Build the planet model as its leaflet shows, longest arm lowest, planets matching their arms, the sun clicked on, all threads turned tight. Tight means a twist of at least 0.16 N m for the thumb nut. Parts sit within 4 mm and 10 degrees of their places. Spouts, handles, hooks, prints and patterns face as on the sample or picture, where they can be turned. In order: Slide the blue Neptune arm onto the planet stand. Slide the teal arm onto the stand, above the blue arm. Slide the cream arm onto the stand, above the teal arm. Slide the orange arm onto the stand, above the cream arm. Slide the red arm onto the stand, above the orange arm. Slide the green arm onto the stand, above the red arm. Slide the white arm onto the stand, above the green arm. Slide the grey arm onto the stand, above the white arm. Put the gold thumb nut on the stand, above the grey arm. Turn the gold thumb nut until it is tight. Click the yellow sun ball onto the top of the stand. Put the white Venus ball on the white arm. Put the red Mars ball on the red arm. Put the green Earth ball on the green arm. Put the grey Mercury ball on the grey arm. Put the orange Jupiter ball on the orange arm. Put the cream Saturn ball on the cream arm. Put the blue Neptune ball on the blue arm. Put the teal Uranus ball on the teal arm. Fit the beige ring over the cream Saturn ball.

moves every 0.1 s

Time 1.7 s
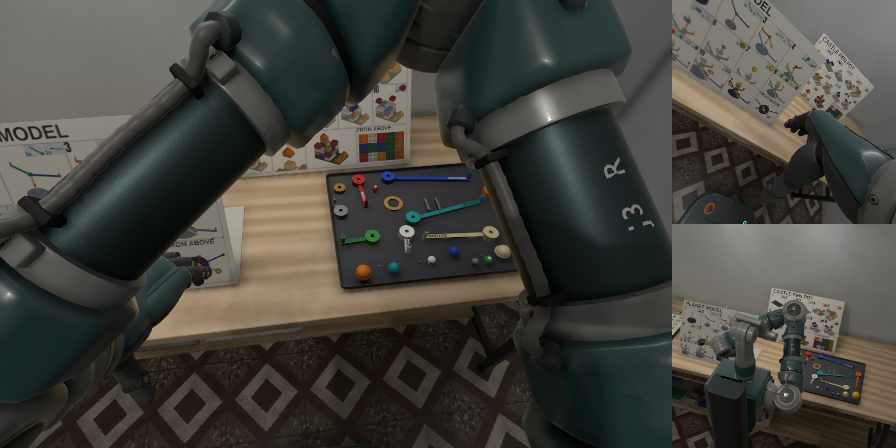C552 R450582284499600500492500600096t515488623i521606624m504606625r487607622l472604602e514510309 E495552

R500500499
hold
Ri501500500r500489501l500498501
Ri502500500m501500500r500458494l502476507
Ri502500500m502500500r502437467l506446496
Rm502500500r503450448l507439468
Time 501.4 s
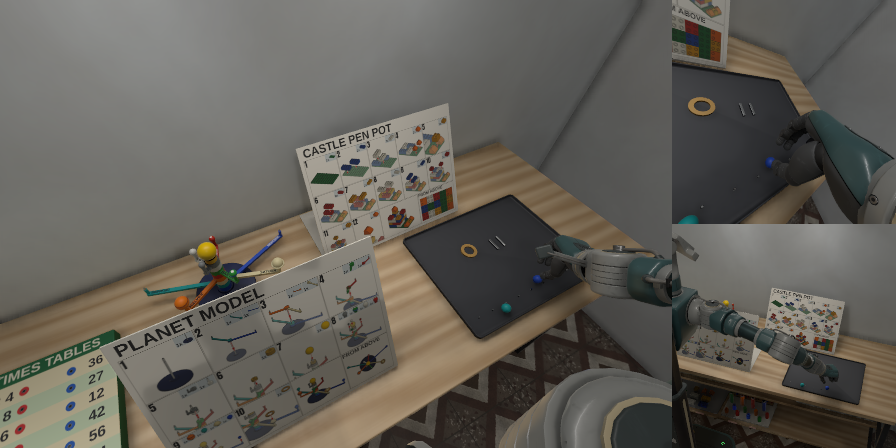C550 R618658355499599513536488593023t515528624i523566626m506566625r490540566l478539559e616554267 E476550

R499499500
hold
hold
hold
hold
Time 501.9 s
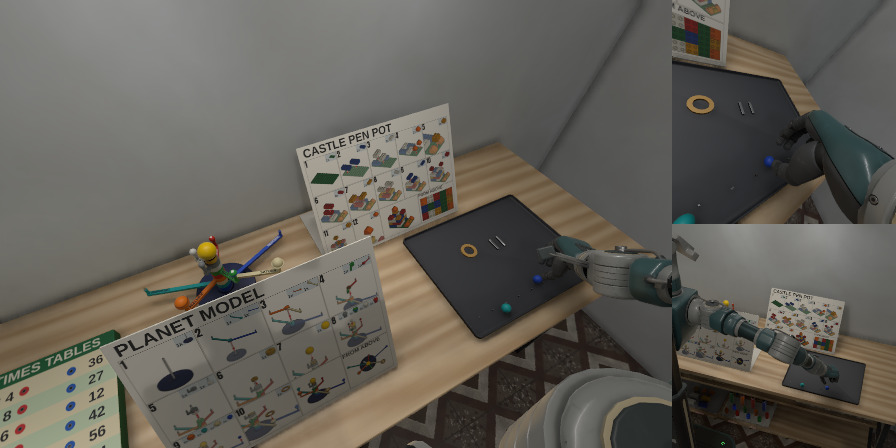C550 R619658355500599513536488593023t515528624i523566626m506566625r490540566l478539559e616554267 E476550

hold
R498499501
hold
R499498501
hold
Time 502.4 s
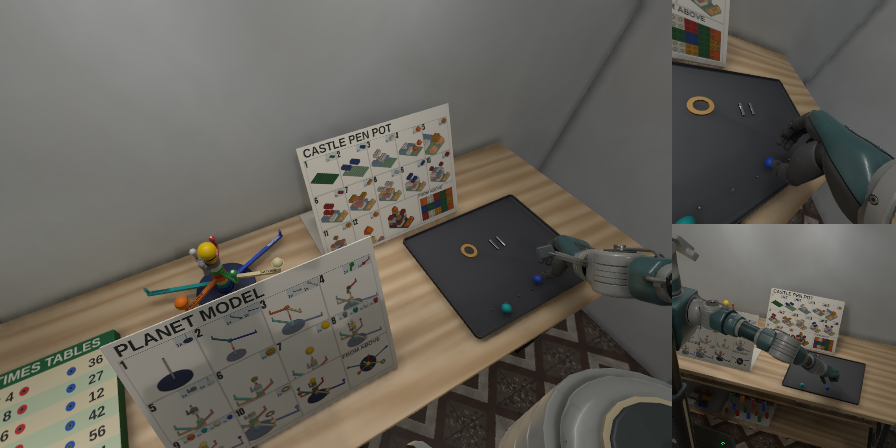C550 R618658356500599513536488593023t515528624i523566626m506566625r490540566l478539559e616554268 E476550

hold
hold
R500508497
R500516496
R500521496e497513511
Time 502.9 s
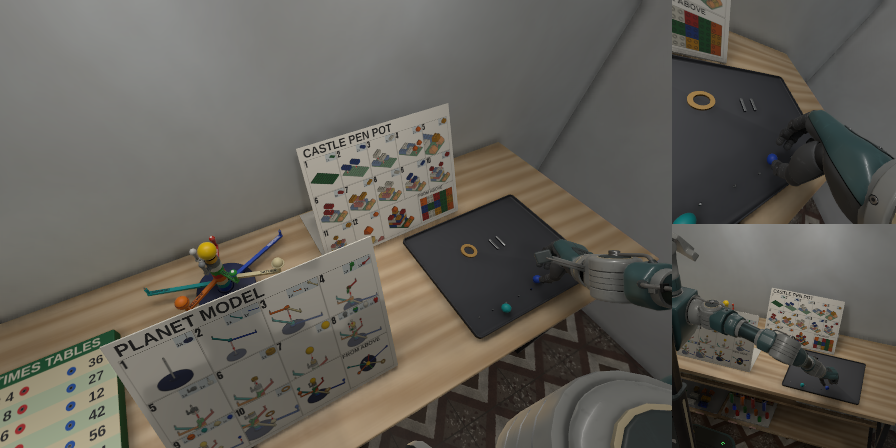C550 R619662355500599513536488593023t515528624i523566626m506566625r490540566l478539559e616556269 E476550

R500520498e496510515
R501517498e494503522
R500512499
R499506499500500500500
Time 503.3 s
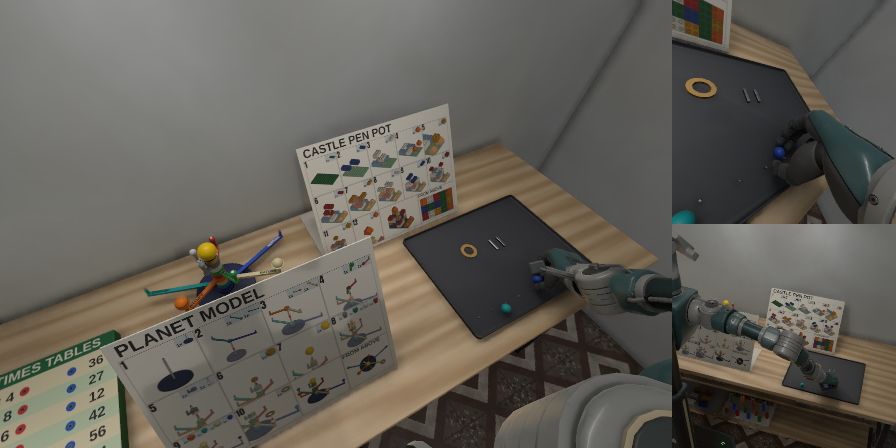C550 R619669355500599513536488593023t515528624i523566626m506566625r490540566l478539559e614558275 E476550

hold
R499498499
hold
hold
hold
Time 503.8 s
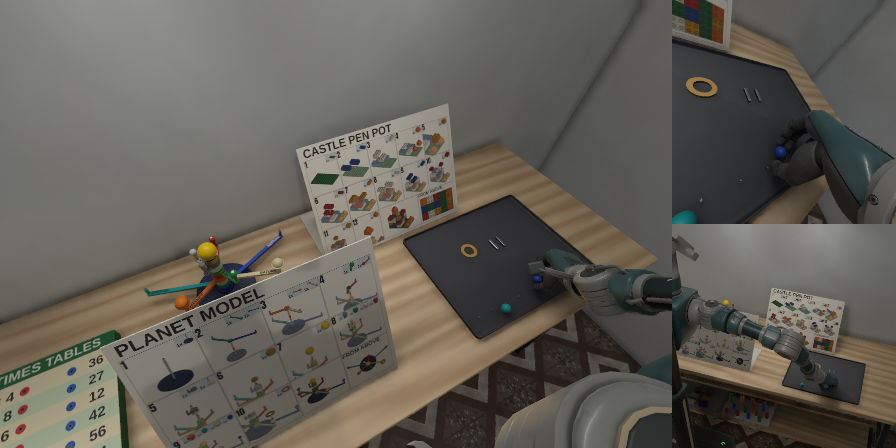C550 R619669355499599513536488593023t515528624i523566626m506566625r490540566l478539559e614557277 E476550

hold
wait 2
R499497499
hold
hold
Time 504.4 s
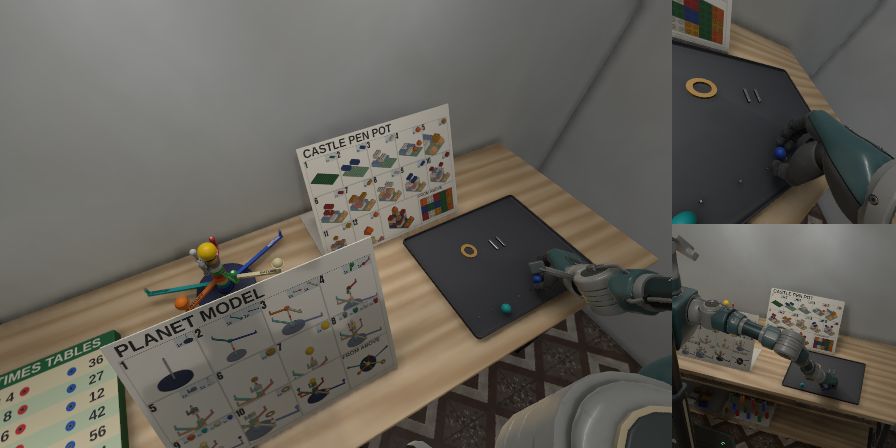C550 R619669355499599513536488593023t515528624i523566626m506566625r490540566l478539559e614557277 E476550

hold
Rt500505500i500494500m500495500
R498498499
Rm500495500
Rt499500500m500499500
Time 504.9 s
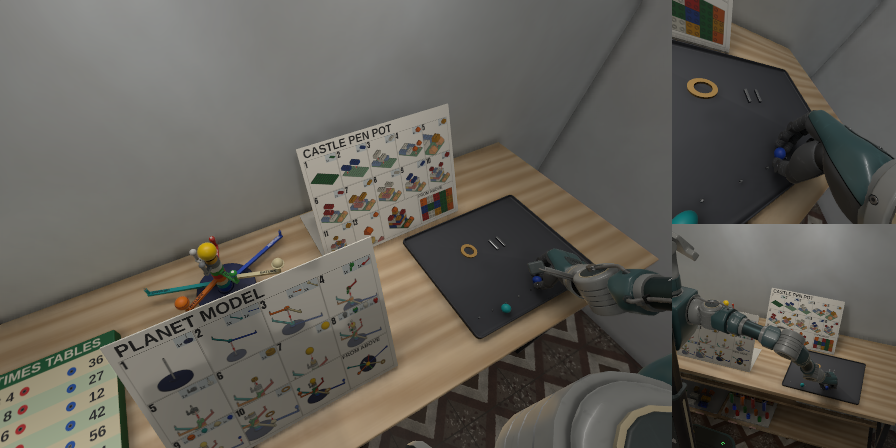C550 R619669355499599513536488593015t515531624i524561626m506561626r490540566l478539559e614557277 E476550

Rt500504499i500497499m500498499r500500499l501500499
Rt500505499r500500497l501500497
Rt501506499i500497499m500497499
Rr500500497
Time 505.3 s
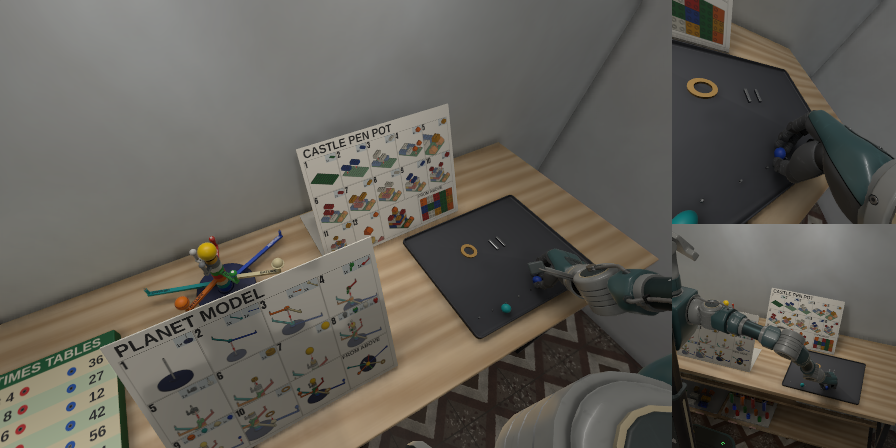C550 R619669354499599513536488593013t515532624i524560625m506560625r490540563l479539557e614557277 E476550

R499498499i499496499r500500497l500500498
hold
Rr499501498l500501498
hold
hold
